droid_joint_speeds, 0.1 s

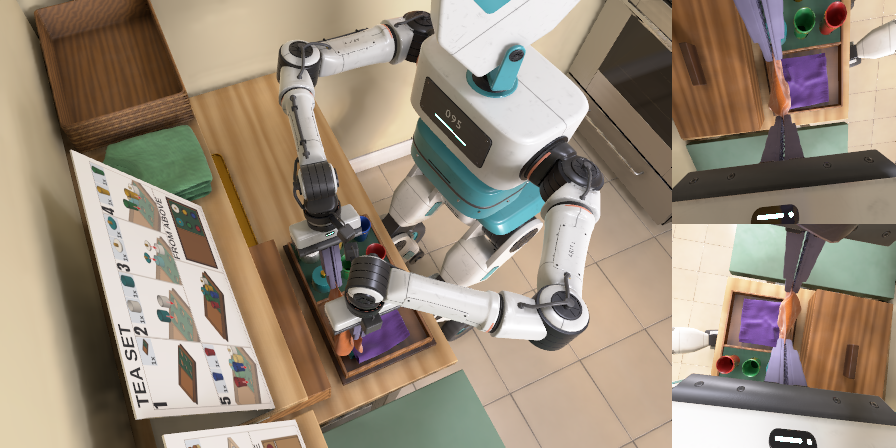R joints 100 7 -90 76 103 -73 -12, 500 98 208, 6 34 -94, 99 -17 1, 3. L joints 101 38 -91 84 -82 96 127, 520 214 205, 0 -1 -100, -99 17 0, 3. Torso joints 295. Base. Camera 765 457 1230, -29 -40 -87, -83 55 3

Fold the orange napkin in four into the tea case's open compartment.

[-0.03, 0.04, -0.02, 0.11, -0.04, 0.05, 0.06, 0.98, -0.03, 0.02, -0.01, 0.07, -0.02, -0.04, 0.05, 0.96, 0.000, 0.000, 0.000, 0.00]
